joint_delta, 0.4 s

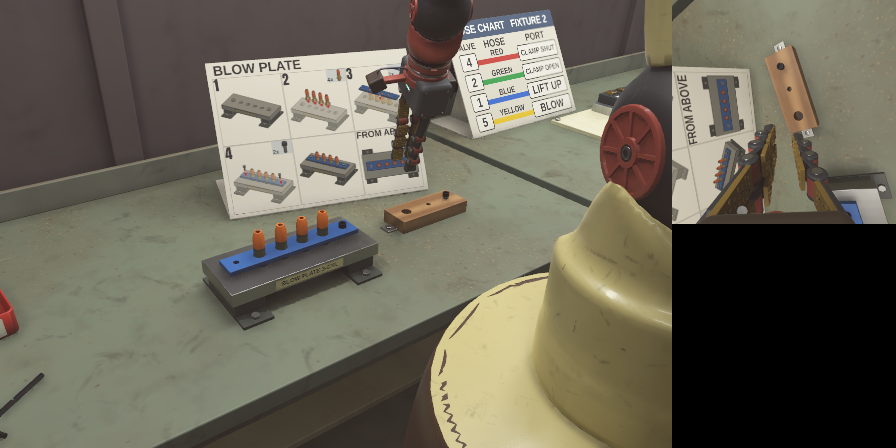R joints 45 14 40 92 3 13 80, 478 -449 1007, 27 -26 -93, -74 57 -37, 20. Torso joints 338. Base. Camera 34 384 1392, 51 -71 -49, -81 -58 0

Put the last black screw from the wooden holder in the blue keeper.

R561671407325473751230500 B500500500
